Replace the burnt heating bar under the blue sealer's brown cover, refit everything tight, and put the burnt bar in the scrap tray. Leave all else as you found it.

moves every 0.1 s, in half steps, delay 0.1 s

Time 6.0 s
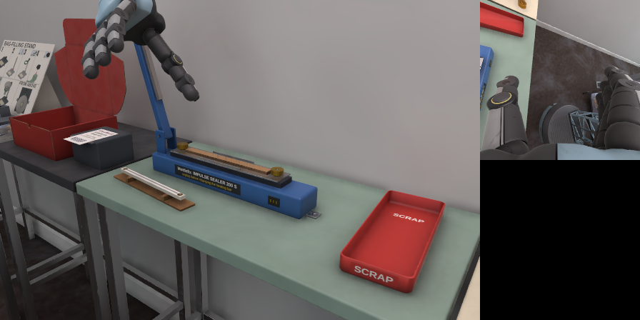C521 R463524415534565432441458431152t500408676i530590678m500590678r470590678e394400391

hold
Ri500503499r500503499
Ri500513494r500513494
Ri500520490r500520490
Ri500528483r500528483
Ri500522485r500522485
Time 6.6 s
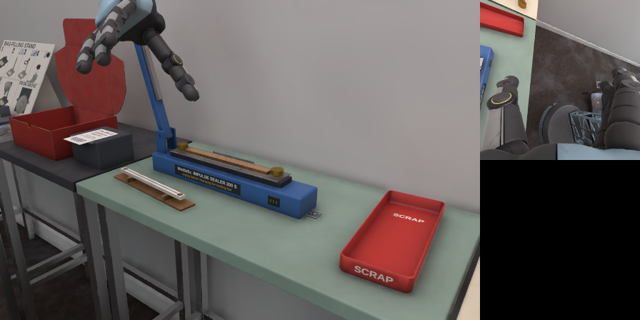C521 R463524415534565432441458431152t500408676i530605671m500590678r470605671e394400391

Ri500512490r500512490
Ri500506494r500506494
Ri500504496r500504496
Ri500505495r500505495
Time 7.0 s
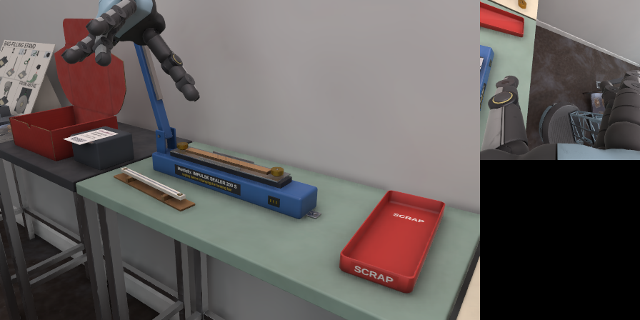C521 R463524415534565432441458431152t500407676i530620661m500590678r470620661e394400391

R504504501506502499500t500504500m500497500
R515510503511504498500t500507500m500493500
R528520505521506498500t500510500m500490500
R539530508530508496500t500511500m500490500
R547536509538512495500t500510499m500490499
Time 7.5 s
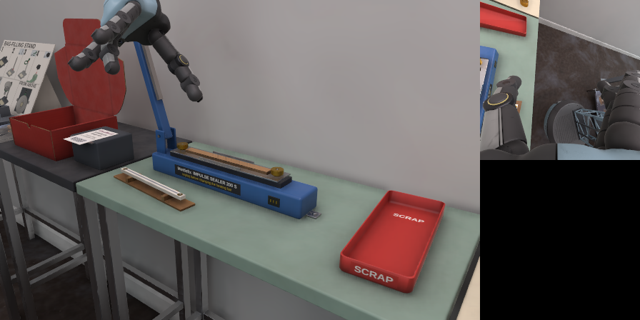C521 R466526416533570436439464430145t500414676i530619662m500583679r470619662e395401389

R554540511542514496500t500508499m500490499
R558542514545514495500t500506499m500489499
R560544515546514493500t500506500m500489500
R559544517546514493500t500507500m500489500
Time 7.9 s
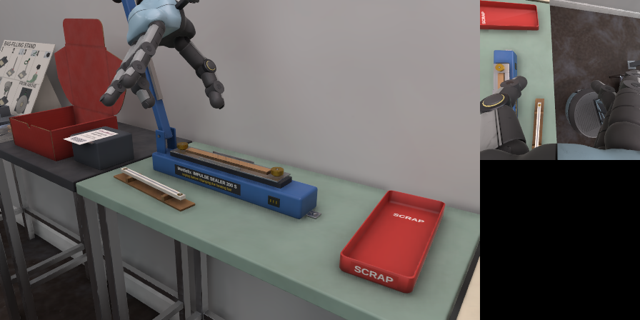C521 R477535419530584455431486429122t500425676i530619662m500570678r470619662e399403382

R557546516547516496500t500508500m500489500
R557544516547516496500t500508500m500489500e533530440
R558544514545516495500t500509500m500489500
R552542512543516494500t500509500m500488498
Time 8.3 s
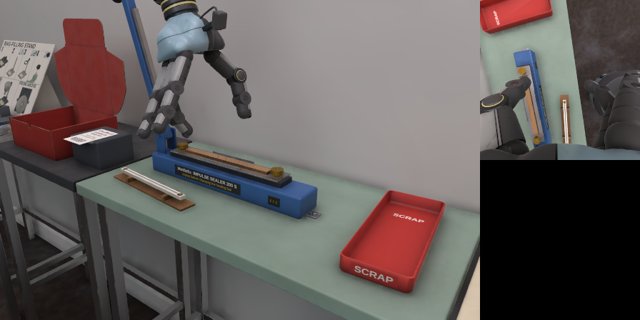C521 R491546424529594483422513439098t500433676i530619662m500555678r470619662e407410369

R548540512541516494500t500509500m500488493
R537534509534512497500t500509500m500488488
R528524505526510498500t500509500m500489485
R518514503516506499500t500509500m500490489
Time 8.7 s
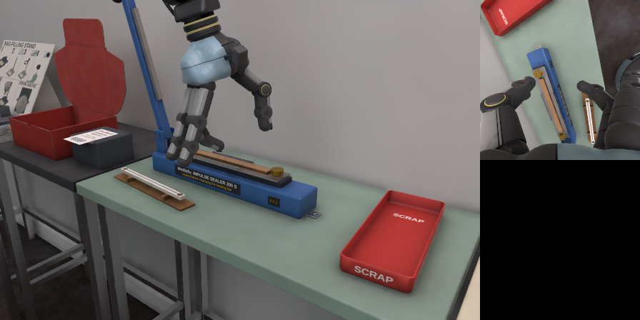C521 R500553426530595503417528452076t500442676i530619662m500541671r470619662e412415362

Rt500509496m500491494
R500500500503500500500t500510491m500497498
Rt500511486m500497499
Rt500511485m500498500
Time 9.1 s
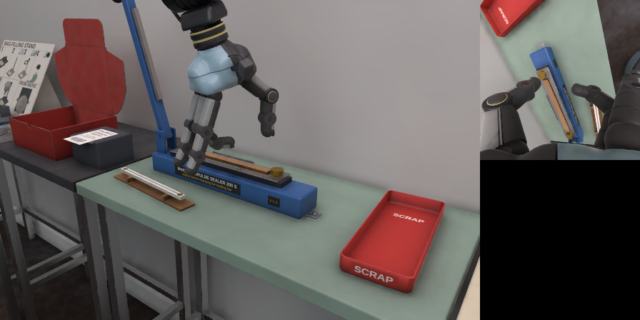C521 R502555426531595509415531457051t500455671i530619662m500530660r470619662e413417359

Rt500511489
Rt500509494 B504500500
Rt500500503i500505495m500496498r500505495 B517500500
R500502503t500503503i500502498m500485494r500502498 B532500500
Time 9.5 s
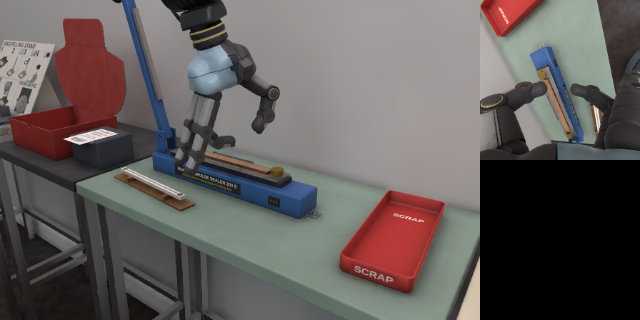C521 R502555427531595509415532457038t500467657i530619662m500528660r470619662e413417360

Rt500496500i500506495m500500501r500506495 B542500500
Rt500501498m500504502 B542500500
Rt500503498m500506503 B532500500
Ri500503497m500504501r500503497 B515500500
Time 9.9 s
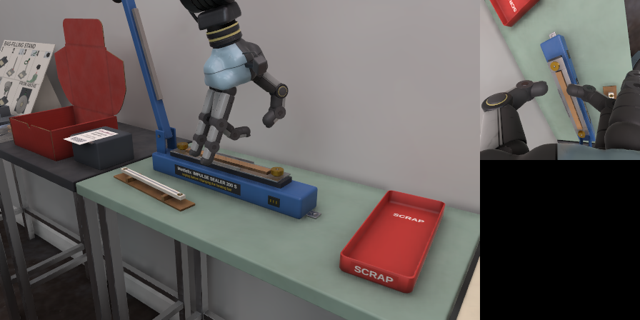C521 R509555442531595509415531457035t500467658i530623659m500525660r470623659e422417376

hold
hold
Ri500503497r500503497
hold
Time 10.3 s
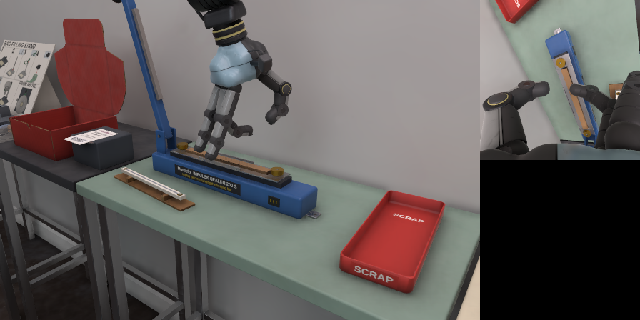C521 R510555444531595509415532457034t500470658i530622659m500527660r470622659e422417377

hold
hold
hold
R510512497499508509500
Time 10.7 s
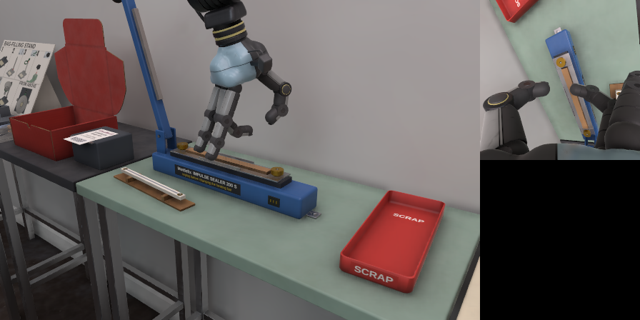C521 R510555444531595509415532457034t500470658i530622659m500528660r470622659e422417377

R519526494499518519500
R527538492496526527500
R529542491496528529500
R527544492496528529500
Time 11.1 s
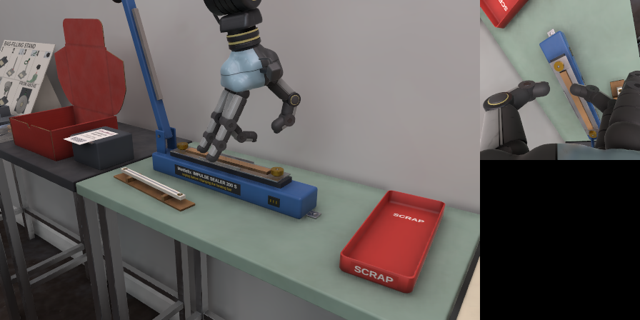C521 R513559443521598505408521466034t500470658i530622659m500528660r470622659e429425377

R527550490498526528500
R519554494498520520500
R510554497498512510500
R503546500
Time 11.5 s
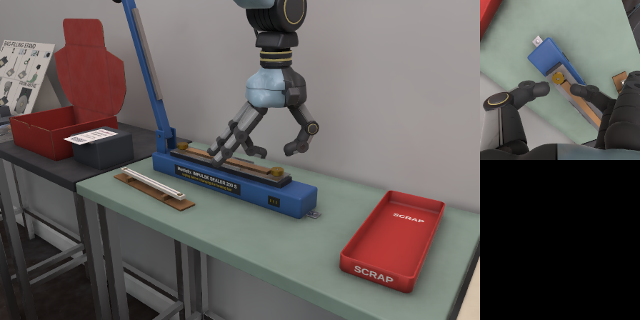C521 R518571441500600500401500485034t500470658i530622659m500528660r470622659e441443379

R502538501
R501522498
hold
hold
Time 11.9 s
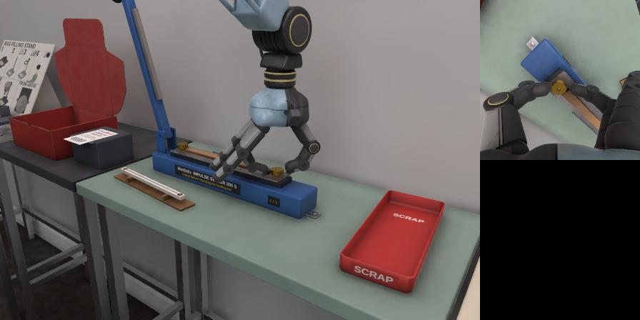C521 R519578441500600500401500486034t500470658i530622659m500528660r470622659e443446380

R500498500500500500500
hold
hold
hold
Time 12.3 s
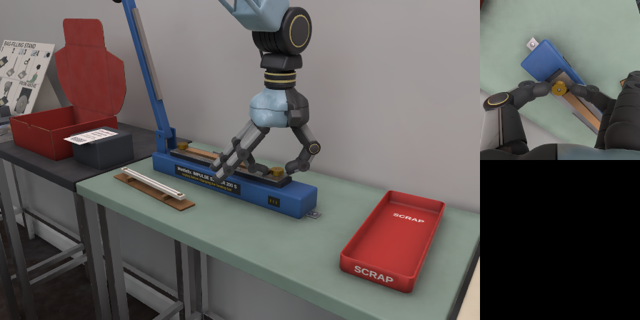C521 R519578441500600500401500486034t500470658i530622659m500528660r470622659e443446380

R500500500500498500500t500502500i500502498m500498500r500502498
R502500501500496500500t500505500m500495500
R502500501500496500500m500495500
R502498501500494500500i500503497m500495500r500503497
R500498500500490500500t500503500m500495500
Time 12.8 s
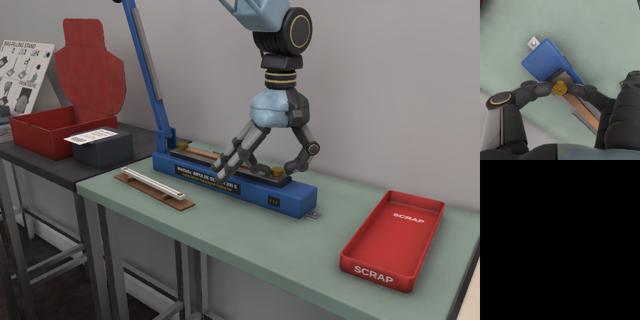C521 R519578441500600500402500482025t500474658i530621660m500523660r470621660e443446380

R500500500500480500500m500496500
R500500500500452500500t500503500m500500499
R501500498500426500500t500501499i500503497m500496498r500503497
R501500498500412500500t500505497i500500499m500488494r500500499
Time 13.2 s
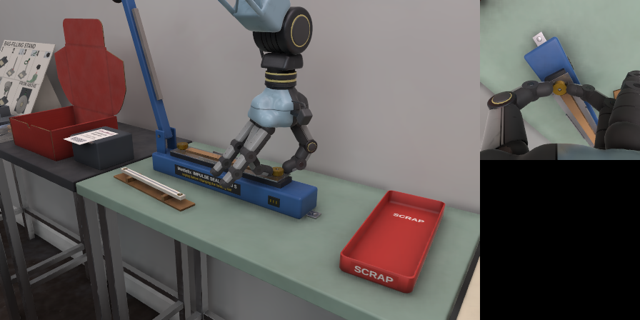C521 R519578441500600500412500452022t500476658i530621660m500521660r470621660e444449377

R500500500500410500500t500509494i500496503m500481490r500496503
R500500500502408501500t500511494i500494505m500481490r500494505
R499502502502408501500t500512494i500494504m500481490r500494504
R499502502500408500500t500513494i500496503m500481491r500496503e508538464
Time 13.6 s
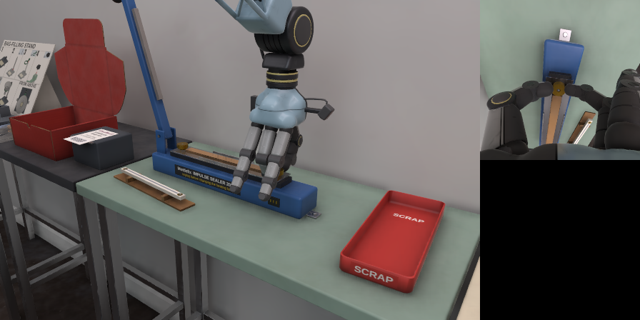C521 R520578440500600500453500412018t500476657i530613667m500518659r470613667e445453371

R497502500500410500500t500512494i500496502m500482491r500496502
R497502500500432500500t500511494i500495503m500484492r500495503
R496502499500468500500t500510495m500486493
R496502499500492500500t500508496i500494504m500489495r500494504
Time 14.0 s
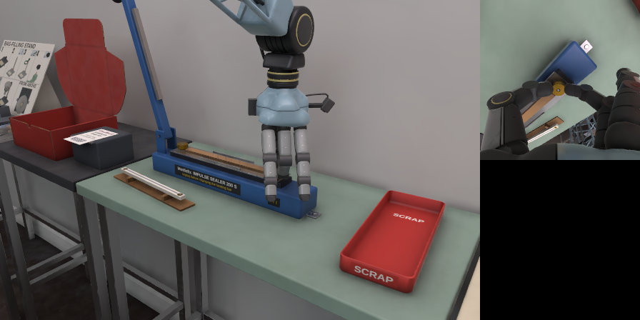C521 R520577441500600500506500400018t500476658i530607670m500518659r470607670e446460366

Ri500494503m500490496r500494503
Rt500506497m500492497
R496502499500502500500t500503499i500500499m500496499r500500499
R496502499500504500500t500499500i500505498m500499500r500505498
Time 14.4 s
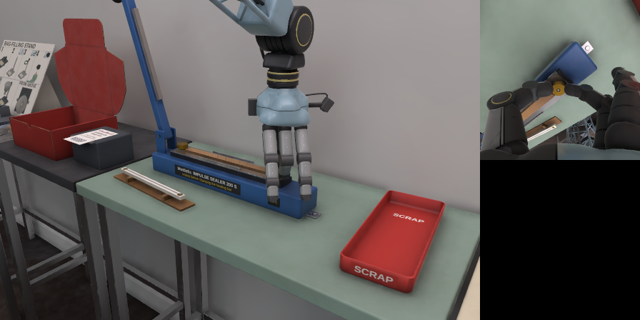C521 R520577441500600500508500400018t500476658i530601673m500517659r470601673e446460365

R496502499500506500500m500501500
R496504499500506500500t500499500
R496502499500526500500t500499500m500501500
R496502499500560500500t500498500i500499500m500502500r500499500
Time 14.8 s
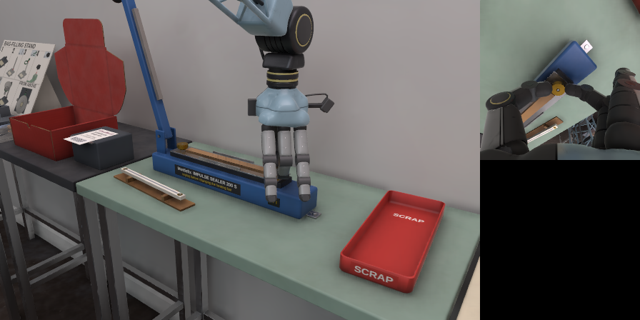C521 R520578441500600500499500400021t500474658i530607671m500519660r470607671e446459366

R496502502500584500500t500496500m500504500
R497500500500590500500t500496500i500501499m500504500r500501499
R503500502500580500500t500498500i500505496m500504500r500505496
R517496507500546500500t500501500i500512492r500512492
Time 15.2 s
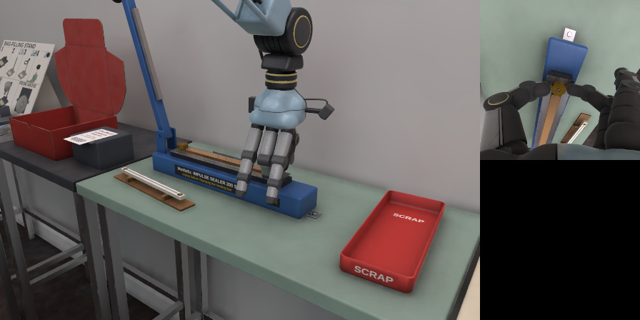C521 R519578441500600500448500415028t500471658i530606671m500522660r470606671e445455369

R530498506t500502500i500513490r500513490
R536500491i500512491r500512491
R529500476
R494498467
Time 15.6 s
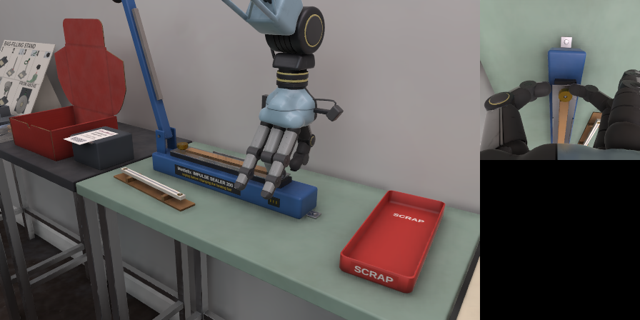C521 R526578440500600500437500422030t500473658i530618663m500525660r470618663e447457372

R461498472i500505496r500505496
R451498500i500505496r500505496
R457500526
R457502543
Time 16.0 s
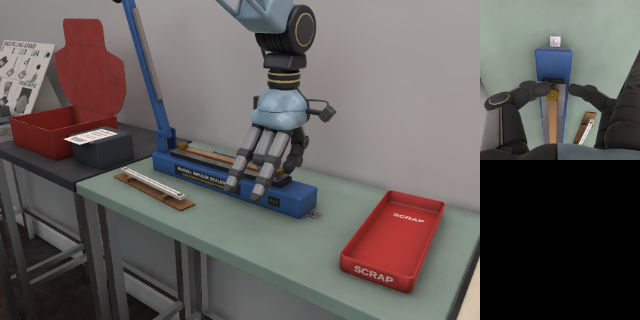C521 R520577436501600500437501422031t500471658i530623659m500525660r470623659e444453368

R459502544t500504499i500502498r500502498
R499502533t500505499
R537502521
R547502499t500501500r500503497
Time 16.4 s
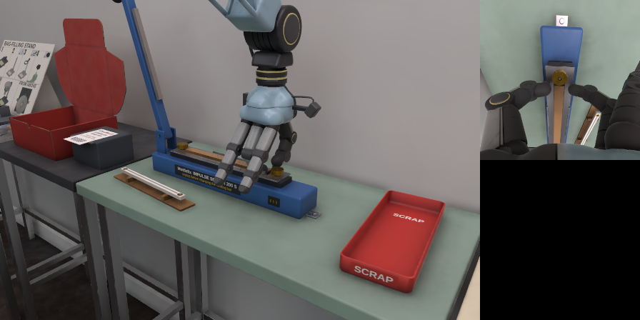C521 R517577445500600500437500422028t500473658i530623659m500525660r470622659e444451372

R543498477500500500500i500503497
R545500463
R534502465m500492498
R494500467
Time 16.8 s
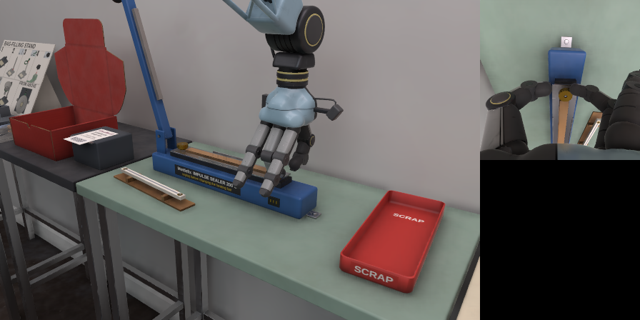C521 R526578439499600500437500422028t500474658i530622659m500525660r470622659e447457372

R461498472m500499500
R452498498
R457498526
R456502545
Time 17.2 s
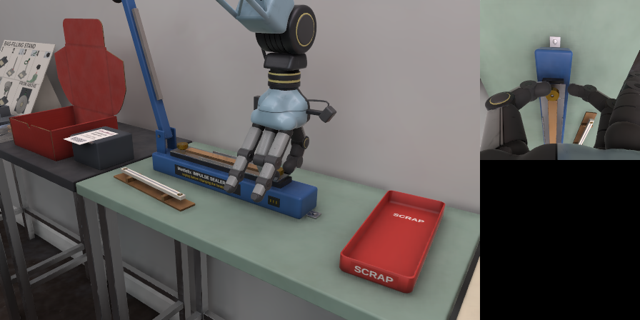C521 R520577437501600500437501423031t500469659i530622659m500524660r470622659e444452368

R459504544
R500502532t500505498
R538500519t500502499
R547500499
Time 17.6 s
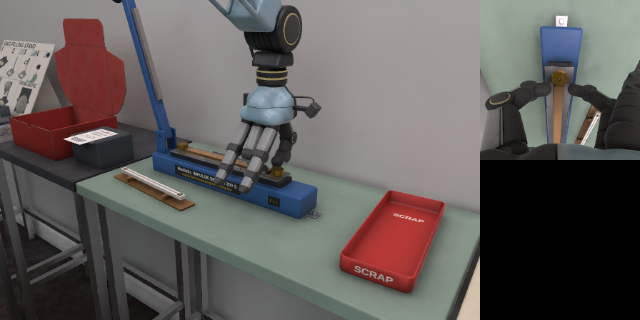C521 R518577445500600500437500422028t500474657i530622659m500525660r470622659e445453373

R542498478
R545502463
R534504465m500492498
R494500467
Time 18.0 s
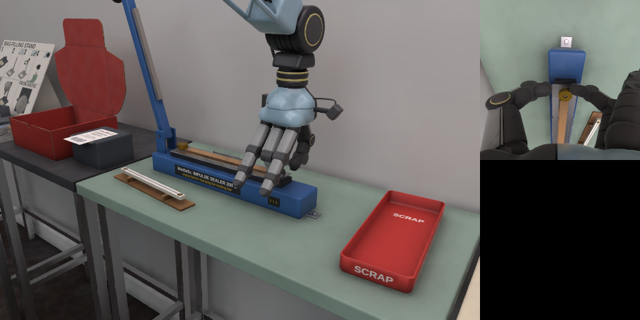C521 R526577440500600500437500422029t500474657i530622659m500526660r470622659e447457372

R460496474m500499500
R452496498m500501500
R457500526
R456502545t500501500
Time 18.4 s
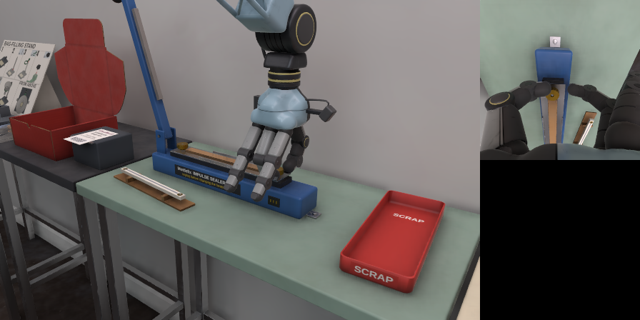C521 R520577436501600500437501422029t500471658i530622659m500524660r470622659e444453368

R458504546
R500502532t500505499
R538502519t500502499
R547500499t500501500
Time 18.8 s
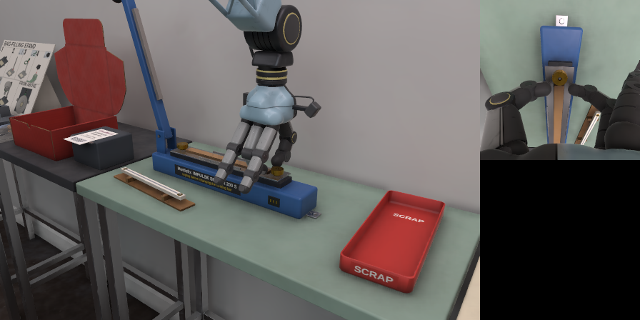C521 R518577445500600500437500422028t500474658i530622659m500525660r470622659e445453373

R542498478
R545500463
R534504465m500492498
R495500465
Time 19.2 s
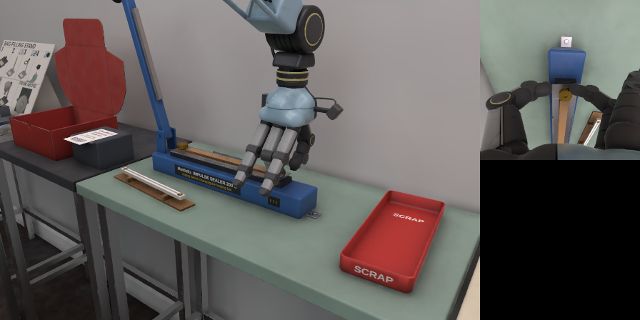C521 R526577439499600500437500422028t500474658i530622659m500525660r470622659e447457371

R461498472m500499500
R452496498
R456498528
R456502545t500501499
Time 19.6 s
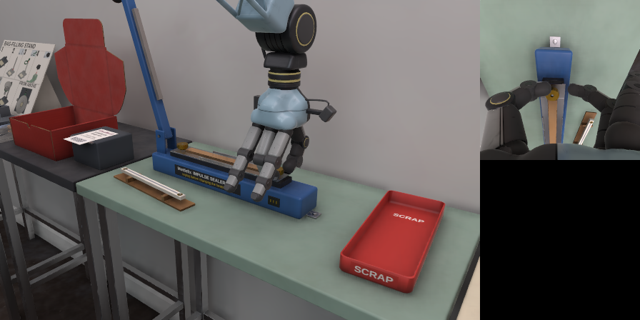C521 R520577436501600500437501422030t500471659i530622659m500524660r470622659e444453368

R459504544
R500502532t500505498
R538500519t500502499
R547500499
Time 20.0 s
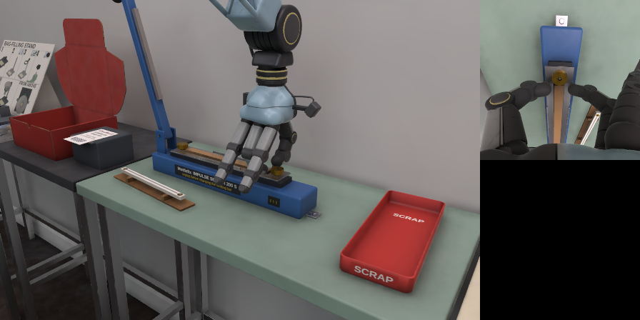C521 R518577445500600500437500422028t500474658i530622659m500525660r470622659e445453373

R543500477
R545502463
R534502465m500492498
R494498467
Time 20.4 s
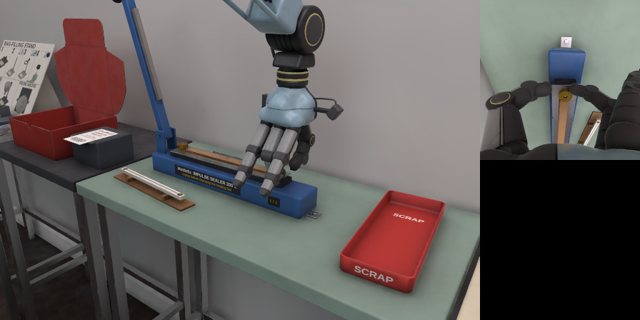C521 R526577439499600500437500422028t500474657i530622659m500525660r470622659e447457371

R461498472m500499500
R452498498
R457500526m500501500
R456502545
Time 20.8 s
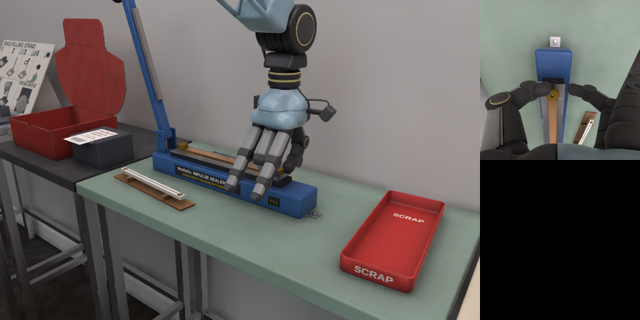C521 R520577438501600501437501423031t500470659i530622659m500524660r470622659e444452368

R459502544t500504499
R499502533t500505499
R532502517t500502500
R530504492
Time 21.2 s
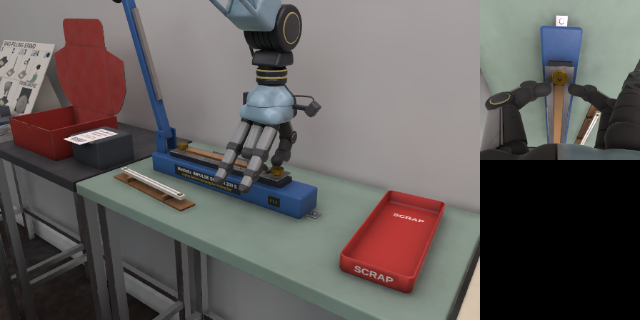C521 R517577445500600500437500422027t500474658i530622659m500524660r470622659e444451372

R514500470
R505498472
hold
R499500502t500499500
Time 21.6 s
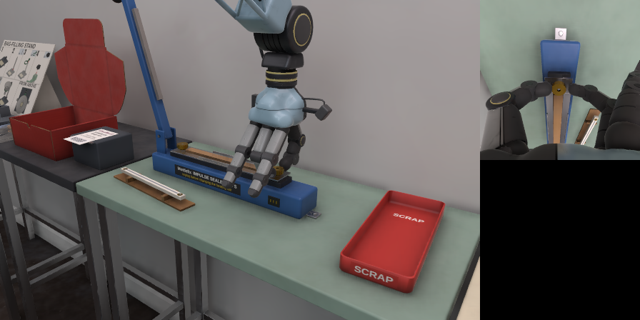C521 R519577441500600500437500422028t500474658i530622659m500525660r470622659e445453370

hold
R504500501
R517498507
R530498506
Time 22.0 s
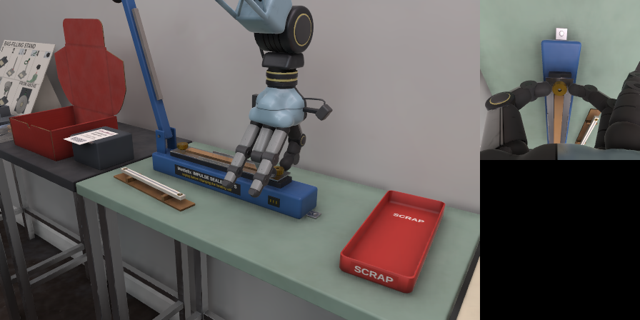C521 R520577441500600500437500422028t500473658i530622659m500525660r470622659e445454371

R537500492
R529500476
R493498465
R461498472
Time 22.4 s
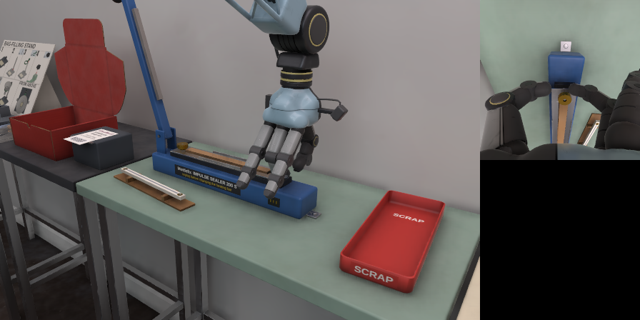C521 R525577437500600500437500422029t500473658i530622659m500525660r470622659e446456370

R452498498
R459500527
R457502543
R462502544t500505499
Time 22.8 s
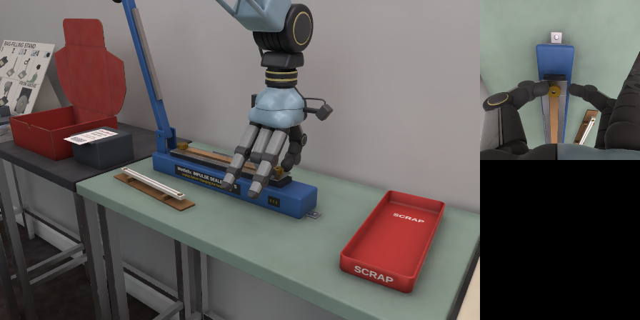C521 R517577441500600500437500422032t500469659i530622659m500525660r470622659e444451369

R500500532
R535502520
R546502498t500501500
R543498477
